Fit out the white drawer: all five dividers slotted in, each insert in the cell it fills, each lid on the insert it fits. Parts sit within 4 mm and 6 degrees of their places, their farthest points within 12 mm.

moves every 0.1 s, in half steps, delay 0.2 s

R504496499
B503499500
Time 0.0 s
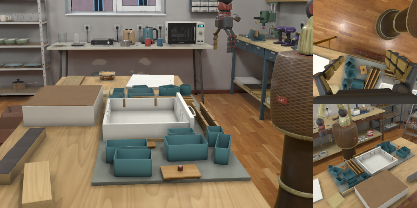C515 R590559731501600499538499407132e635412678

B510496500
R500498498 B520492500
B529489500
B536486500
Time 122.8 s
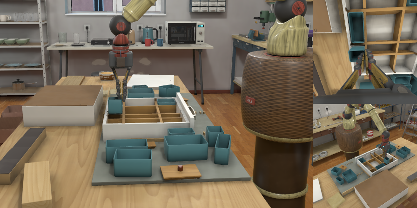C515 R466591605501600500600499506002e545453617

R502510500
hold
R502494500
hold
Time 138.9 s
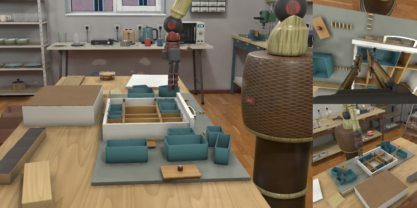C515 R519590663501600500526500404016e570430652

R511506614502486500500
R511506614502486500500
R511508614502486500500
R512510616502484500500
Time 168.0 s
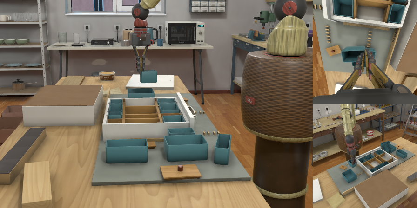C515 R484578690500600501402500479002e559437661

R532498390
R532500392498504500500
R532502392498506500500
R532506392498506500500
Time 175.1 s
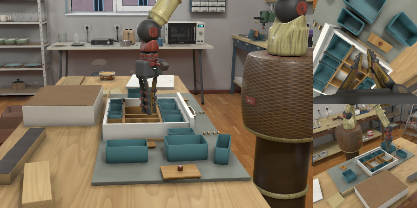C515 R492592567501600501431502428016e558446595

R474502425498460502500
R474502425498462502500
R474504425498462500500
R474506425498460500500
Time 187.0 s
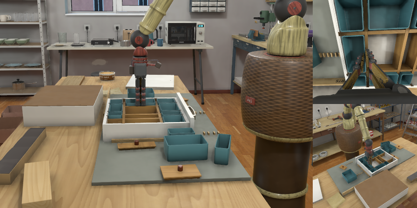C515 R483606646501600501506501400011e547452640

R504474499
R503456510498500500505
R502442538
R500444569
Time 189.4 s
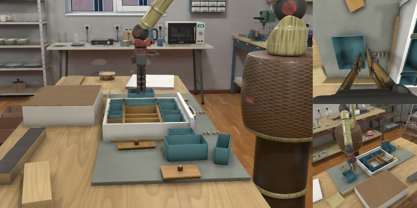C515 R483604700501600500509499400016e550459671

hold
hold
hold
R504496497500500500484
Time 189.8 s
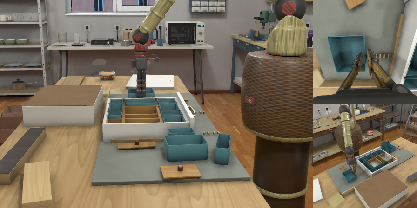C515 R482608700500600500509500400016e549461671

hold
hold
hold
hold
hold
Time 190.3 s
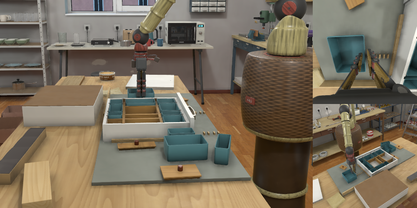C515 R483608700501600500509500400014e549461671

hold
hold
hold
hold
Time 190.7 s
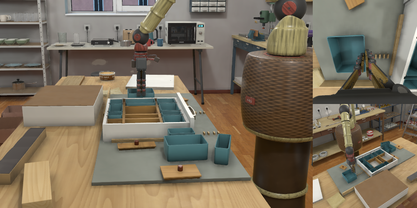C515 R483608700501600500509499400003e549461671

hold
hold
R502478500
R503458495
R503430479
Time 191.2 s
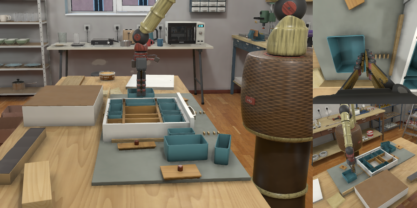C515 R483607700501600499509499400002e549460671

R506416457
R503418429502500500500
R504436408
R504454394
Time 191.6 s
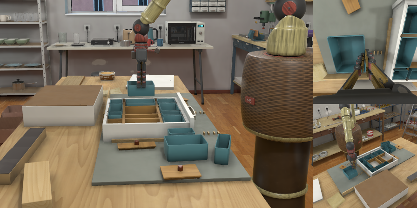C515 R483592692500600500509500400002e554448665

R504464392500502500500
R505474390
R507480388
R507484386500500500500
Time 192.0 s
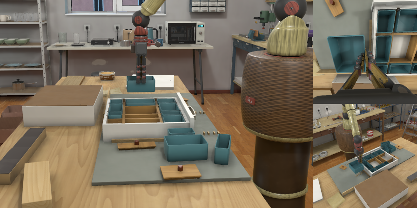C515 R483585670500600501508501400002e556440652

R507488386
R507494386500502500500
R507498386500502500500
R505500386
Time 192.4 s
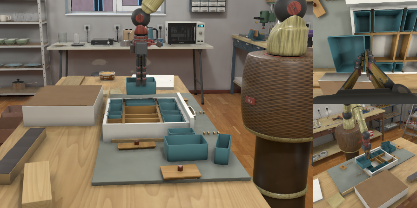C515 R484583647500600502508502400002e557437639

R505504388
R507510398500500500500
R505512414
R503514441
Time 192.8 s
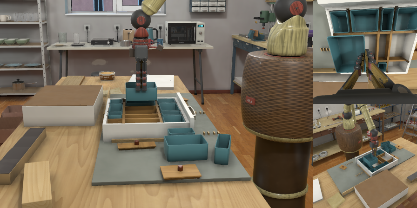C515 R485585624501600502507502400002e556438627

R503514465
R502508486
hold
R502496502500502500500
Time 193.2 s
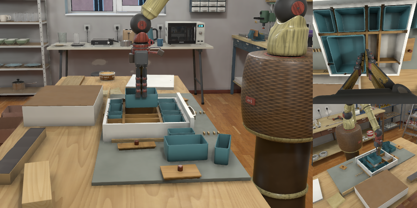C515 R485588615501600502507502400002e555440622

hold
hold
hold
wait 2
R502500500
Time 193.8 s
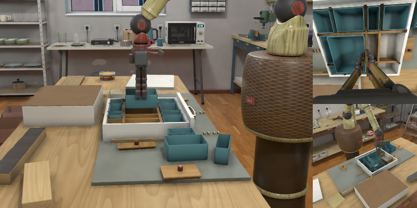C515 R485589615501600502506502400002e555440622

R502506500
R504518499
R504524501500500502500
R504526501
R502522500
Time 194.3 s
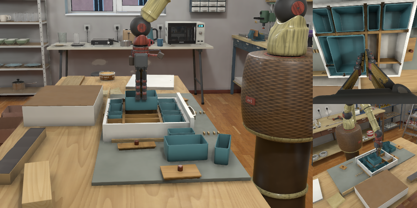C515 R485592615501600502506502400002e554443622

R502512500
hold
hold
hold
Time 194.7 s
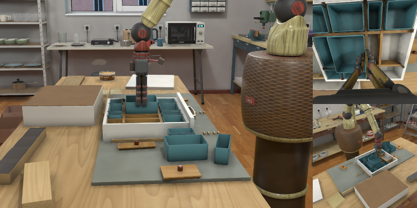C515 R485596615500600502506502400002e552445622

R502508500
R502522500
R502536500
R502536500
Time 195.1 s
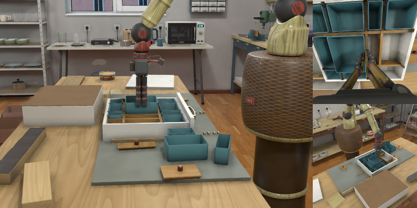C515 R485599615500600502506502400002e551447622

R504530499
R502516500
R502506500
hold
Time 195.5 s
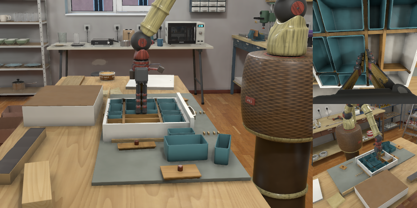C515 R485605615500600502506502400002e549452621

hold
R504500501500500500510
R504500501500500500505
hold
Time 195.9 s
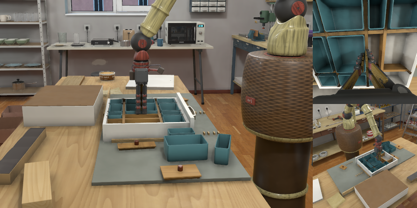C515 R485605615500600502506502400002e549452621

hold
hold
hold
R502488498
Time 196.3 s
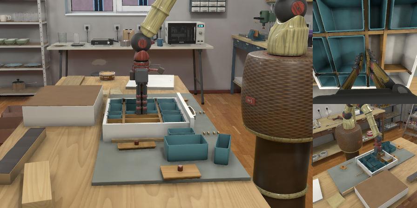C515 R485606615501600502506502400011e548452621

R502472498
R510450488500492500505
R532436471498480500500
R553438447498472500500
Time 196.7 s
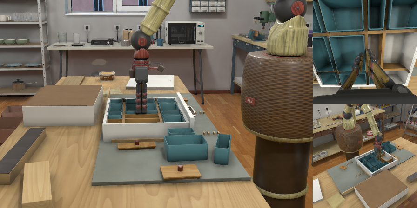C515 R485601614501600502508502400011e551448621

R568456431500468500500
R575474420500466500500
R576484416500466498500
R576488416500466498500
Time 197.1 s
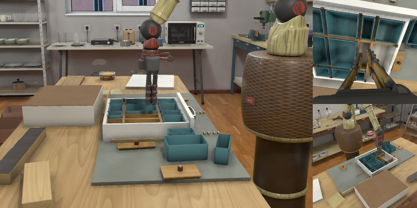C515 R498592601499600501530502405016e560438614

R578494417500464498500
R579496419498464498500
R579498419498466498500
R579500419498466498500
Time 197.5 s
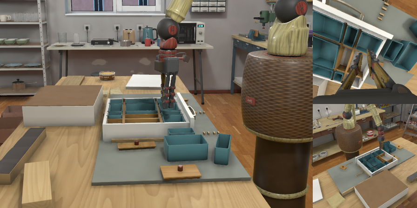C515 R513591583500600502553502415016e569433605

R578502417498466498500
R576504418498466498500
R577506420498466498500
R577506420498466498500
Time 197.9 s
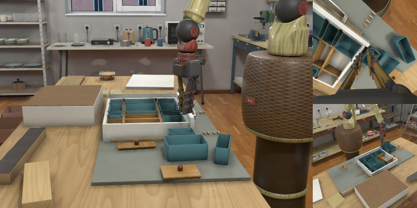C515 R529591566499600501572501431016e577432594

R577508420498466498500
R577510420498464498500
R577514420498466498500
R571516424498468498500
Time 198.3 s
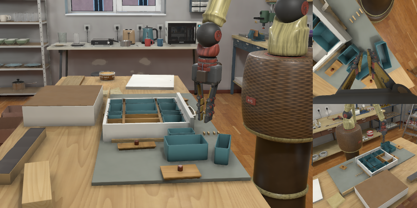C515 R545594549500600501587501451016e584433584

R563516434498470498500
R549516448498476498500
R531516467498484498500
R518512483498490498500
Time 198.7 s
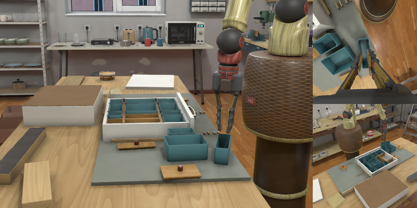C515 R558598535500600501595500470016e591436574

hold
hold
hold
hold
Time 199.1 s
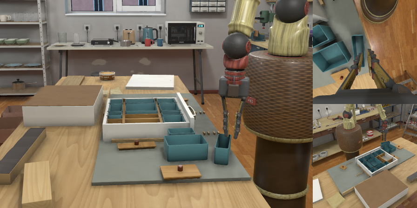C515 R560600532501600500597499474016e591437572

hold
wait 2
R499496504
hold
hold
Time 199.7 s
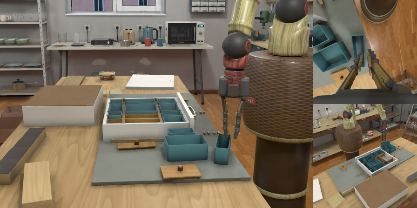C515 R560600532501600500597499474016e591437572

hold
R501506504502502500500
R499516504
R499526504
R500528502
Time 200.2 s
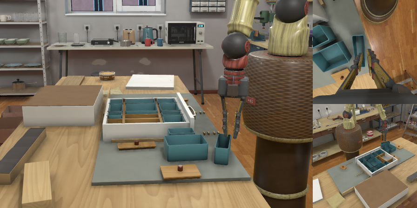C515 R560601533501600501596499473016e590439571

R503524504
R502516502
hold
hold
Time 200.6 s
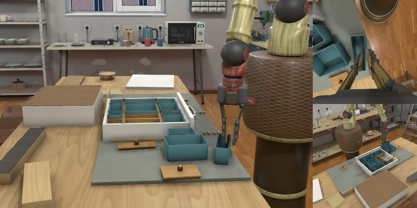C515 R560607532501600501596499473016e589443569

R501496504
R501496504500500500484
hold
hold
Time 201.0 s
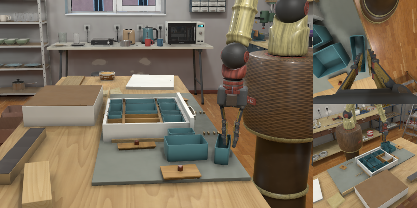C515 R560607533501600501596499473016e588443569

hold
hold
hold
hold
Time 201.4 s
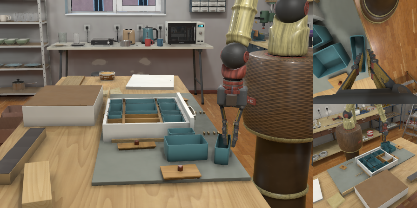C515 R560607533501600501596499473005e588443569

hold
hold
hold
hold
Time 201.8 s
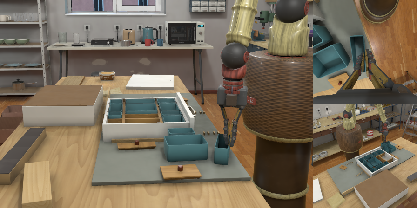C515 R560607533501600501596499473002e588443569

hold
R500480502
R500458502
R499426504498504500500
R496408511500512500500
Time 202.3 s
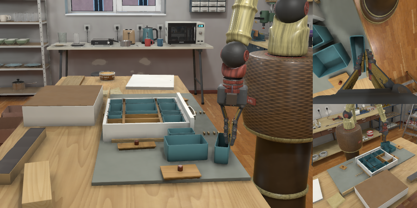C515 R559604532501600501596499473002e590441570

R474404528500522500500
R453418548502532500500
R433440563500536500500
R424458570502538500500
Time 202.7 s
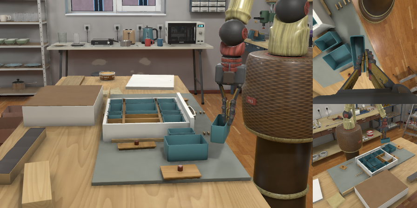C515 R555586537501600500592499460002e592428581

R418472575502538500500
R419480577502536502500
R419486579500536502500
R419490579502538502500
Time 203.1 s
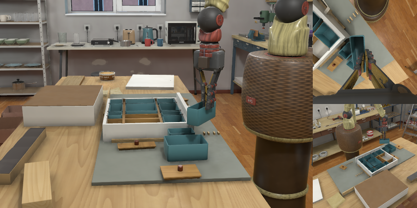C515 R538580552502600500578499437002e586425591

R417494579502538502500
R417500577502536502500
R417504579500536502500
R417506579502538502500
